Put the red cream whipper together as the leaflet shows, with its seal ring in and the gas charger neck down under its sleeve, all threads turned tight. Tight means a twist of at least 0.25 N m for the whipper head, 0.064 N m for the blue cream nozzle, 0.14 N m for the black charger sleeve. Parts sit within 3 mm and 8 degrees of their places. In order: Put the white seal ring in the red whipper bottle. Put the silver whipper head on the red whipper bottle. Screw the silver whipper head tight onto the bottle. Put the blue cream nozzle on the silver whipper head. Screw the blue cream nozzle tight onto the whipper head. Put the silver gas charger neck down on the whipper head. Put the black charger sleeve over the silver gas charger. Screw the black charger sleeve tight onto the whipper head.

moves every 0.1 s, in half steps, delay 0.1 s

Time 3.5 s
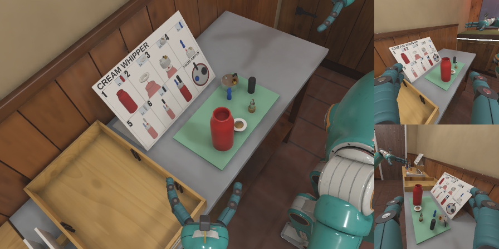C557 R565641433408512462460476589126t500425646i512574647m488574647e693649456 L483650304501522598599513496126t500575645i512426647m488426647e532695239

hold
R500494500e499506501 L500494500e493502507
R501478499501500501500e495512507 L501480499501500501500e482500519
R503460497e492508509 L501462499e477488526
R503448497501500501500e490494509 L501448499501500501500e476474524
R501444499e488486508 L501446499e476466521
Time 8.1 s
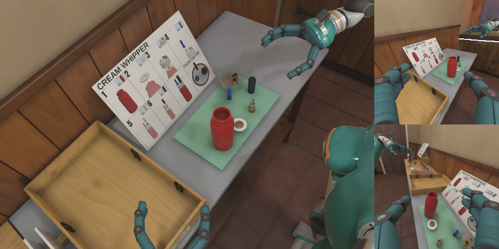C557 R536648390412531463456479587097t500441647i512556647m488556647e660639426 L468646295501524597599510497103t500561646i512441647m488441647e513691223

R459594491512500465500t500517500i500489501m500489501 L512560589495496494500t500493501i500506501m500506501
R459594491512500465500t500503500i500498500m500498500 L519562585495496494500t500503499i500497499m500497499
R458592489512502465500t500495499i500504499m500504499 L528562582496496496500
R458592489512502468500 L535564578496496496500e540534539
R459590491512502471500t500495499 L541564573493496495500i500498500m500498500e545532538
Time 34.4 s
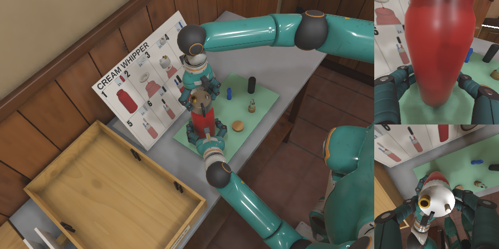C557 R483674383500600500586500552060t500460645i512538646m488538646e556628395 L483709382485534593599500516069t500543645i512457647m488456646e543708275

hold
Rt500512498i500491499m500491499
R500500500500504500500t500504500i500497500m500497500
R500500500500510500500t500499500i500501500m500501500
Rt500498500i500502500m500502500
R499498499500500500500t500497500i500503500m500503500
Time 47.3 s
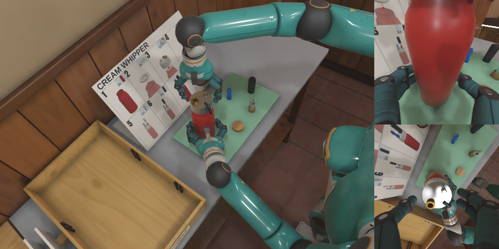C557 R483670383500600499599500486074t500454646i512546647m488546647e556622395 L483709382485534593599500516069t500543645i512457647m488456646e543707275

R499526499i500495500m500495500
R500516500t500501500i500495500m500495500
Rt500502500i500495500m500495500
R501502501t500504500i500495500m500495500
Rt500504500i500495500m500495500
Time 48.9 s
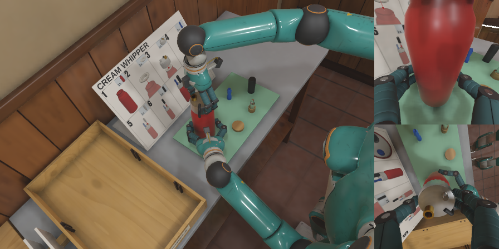C557 R483675383500600500543500410060t500460645i512538647m488537646e556626395 L483709382485534593599500516069t500543645i512457647m488456646e543708275

R500500500501600499500
R500500500500602500500
R501500501500602500500
R501500501500602500500e500498503
R500500500500602500500
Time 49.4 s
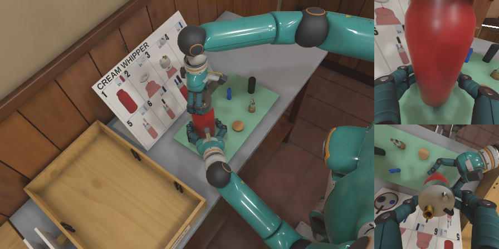C557 R483675384500600500452500412060t500460645i512537647m488537646e556627395 L483709382485534593599500516069t500543645i512457647m488456646e543708275

R500500500500602500500
R501500499499600499500
R501500499500598497500
R501500499501594499500
R501500499500586500500
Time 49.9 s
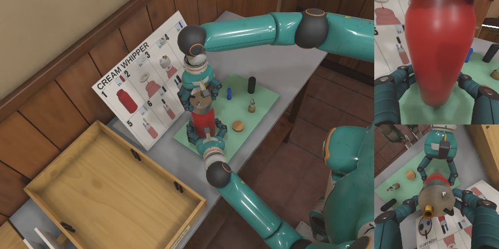C557 R483675383501600500401501486060t500460645i512537647m488537646e556628395 L483709382485534593599500516069t500543645i512457647m488456647e543708275

R501500499500574500500e500498500
R500500500500564500500
R499500499500556500500
R499500499499550499500
R500500497499542499500
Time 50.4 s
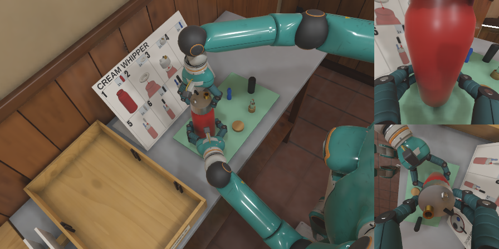C557 R483675383500600500411500546060t500460645i512537647m488537646e556629395 L483709382485534593599500516069t500543645i512457647m488456647e543708275

R500500500500534500500
R500500500500520500500
hold
hold
R500500500500496500500t500511499i500491499m500490499
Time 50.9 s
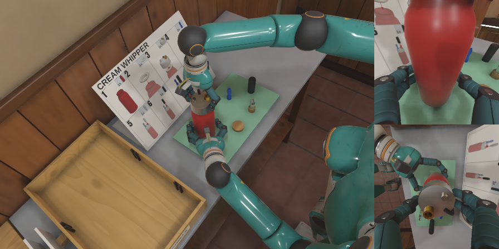C557 R483675383500600500422501563060t500460645i512537647m488537646e556629395 L483709382486534593599500515069t500543645i512457647m488456647e542708274

R500500500500492500500t500504500i500497500m500497500
R500500500500490500500t500499500i500501500m500501500
R500500500500490500500t500498500i500502500m500502500
Rt500497500i500503500m500503500
R500500500500498500500t500496500i500504500m500504500
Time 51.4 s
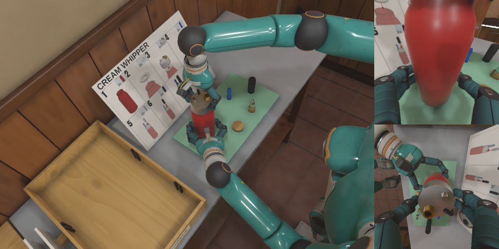C557 R483675383500600500417500556064t500458646i512539647m488539646e556629395 L483709382485534593599500516069t500543645i512457646m488456647e543708275

Rt500489500i500512500m500513500
Rt500490500i500512500m500513500
Rm500509500
hold
hold
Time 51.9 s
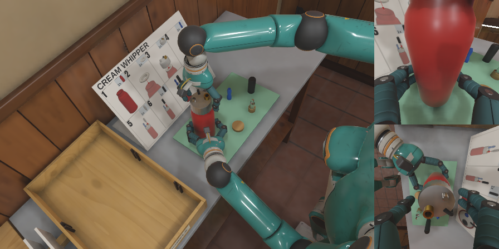C557 R483675383500600500417500556088t500447646i512552647m488552647e556629395 L483709382485534593599500516069t500543645i512457647m488456647e543708275

R500486500t500510500i500495500m500494500
R503470503500498500500t500515500i500489500m500488500
R512458516500488500500t500512500i500489500m500488500
R522458534500474500500i500488500m500488500
R536474556500450500500i500488500m500488500
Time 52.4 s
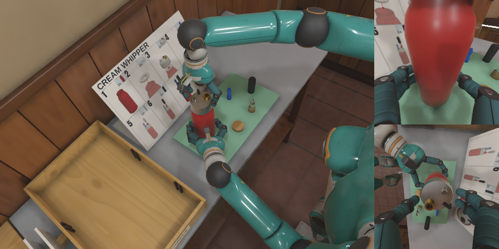C557 R485668386500600500414500551065t500459646i512542647m488541647e558625398 L483709382485534593599500516069t500543645i512457647m488456647e543708275

R546496569500428500500t500502500i500488500m500489500e543498561
R545512572500418500500t500510500i500495500m500495500e549506561
R543520566500412500500t500506500i500499500m500499500e547510552
R539532559500412500500t500508499i500494499m500493499
R535536554500412500500t500503500i500497500m500498500
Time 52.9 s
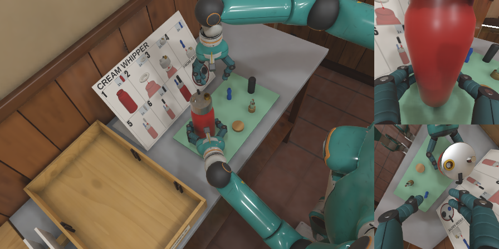C557 R496669403500600500401500483048t500467646i512532647m488531647e570627412 L483709382485534593599500516069t500543645i512457647m488456647e543708275

R534548550501410499500t500508498i500494499m500494499
R530556546501410499500t500501500i500501500m500501500
R527564543500414500500i500501500
R526570538500420500500
R522572531500440500500
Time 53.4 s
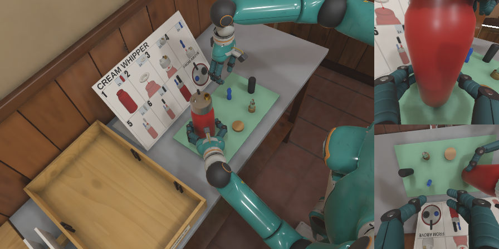C557 R505684416500600500445500417040t500471645i512528646m488528646e580635419 L483709382485534593599500516069t500543645i512457646m488456647e543708275

R514566522500460500500
R508550512500480500500
R503536503
R500518500
hold
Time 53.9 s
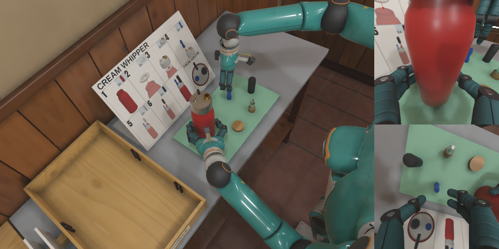C557 R508698420500600500468500405041t500470645i512529646m488528646e582641420 L483709382485534593599500516069t500543645i512457647m488456647e543708275

hold
R500512500t500504500i500496500m500496500e501498501
R500524500i500495500
R501536501500502500500t500505500m500496500
R501542501t500505500i500495500m500496500
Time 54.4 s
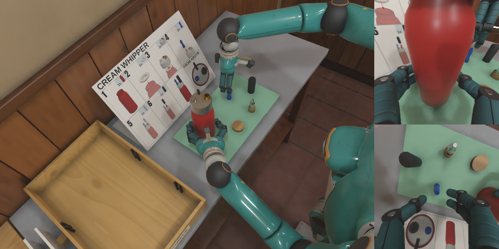C557 R508702420500600500467500406034t500473645i512525646m488525646e582642420 L483709382485534593599500516069t500543645i512457646m488456647e543708275

R501538501t500504500i500495500m500496500
R500526500t500504500m500496500
R500516500t500504500i500495500m500496500
Rt500504500i500496500m500496500
Rt500504500i500495500m500496500
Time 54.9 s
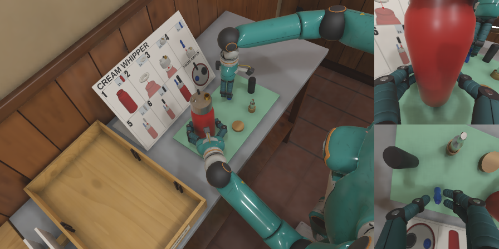C557 R508709420500600500467500406022t500480645i512519646m488520646e582646419 L483709382485534593599500516069t500543645i512457646m488456647e543708275

Rt500504500i500495500m500496500
Rt500504500i500495500m500496500
Rt500504500i500495500m500496500
Rt500504500i500495500m500496500
Rt500502500i500499500m500496500
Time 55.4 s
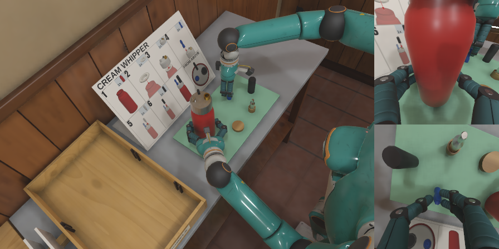C557 R508709420500600500467500406011t500485645i512513647m488514646e582646419 L483709382485534593599500516069t500543645i512457646m488456647e543708275

Rt500499500m500496500
Ri500501500m500495500
Rt500504499i500496499m500499500
Rt500508497i500494498m500498498
R500498500t500507498i500495499m500500499
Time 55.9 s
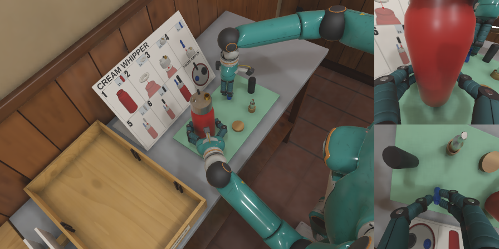C557 R508709420500600500467500406009t500485646i512512647m488511647e582646419 L483709382485534593599500516069t500543645i512457646m488456647e543708275

R500484500t500507497i500495498m500496498
R500464500t500508497i500493497m500494498
R500438500500494500500t500508497i500492497
R500418500500488500500
R500400500500474500500
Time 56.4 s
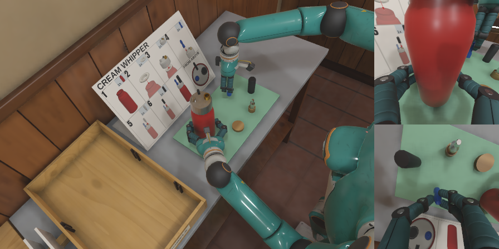C557 R508699420500600500469500405007t500487645i512511647m488512646e583640420 L483709382485534593599500516069t500543645i512457646m488456647e543708275

R501394499500458500500
R500390500500446500500
R500392500500438500500
R496392496500432500500e486434494
R492394488500430497500t500509497m500494498
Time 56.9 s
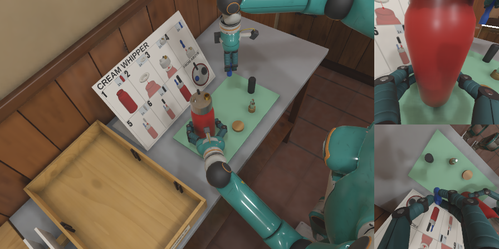C557 R508670420499600500515500401006t500487645i512511647m488512646e581624421 L483709382485534593599500516069t500543645i512457646m488456647e543708275

R481402469501428499500t500510496i500491497m500493497e470432476
R466422447500428500500t500511495i500490496m500492496e461438465
R452446428500430500500t500509496i500491496m500492497e449456452
R444472416500434500500t500507497i500493497m500494498e441476443
R441496410500442500500m500495498
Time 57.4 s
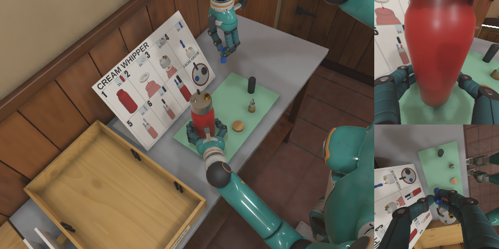C557 R499649407500600500572500431006t500488645i512511647m488511646e569611410 L483709382485534593599500516069t500543645i512457646m488456647e543708275

R443506412500450500500
R447512416500464500500
R453512427500478500500
R466512447
R478510466
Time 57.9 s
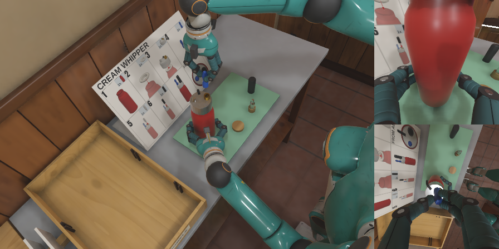C557 R485651385501600500592499460006t500488645i512511647m488511646e556611394 L483709382485534593599500516069t500543645i512457647m488456647e543708275

R490508485
R496502496
hold
hold
R492504500500486500500
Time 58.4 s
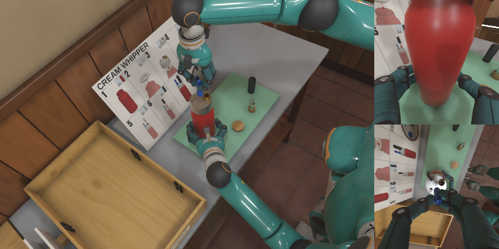C557 R483653382500600500592500460006t500488645i512511647m488511646e555611392 L483709382485534593599500516069t500543645i512457646m488456647e543708275

R484510501500472500500
R476514500499460499500
R474516501500454497500
R483518499501468499500t500508497i500492497m500494498
R492522500500484500500
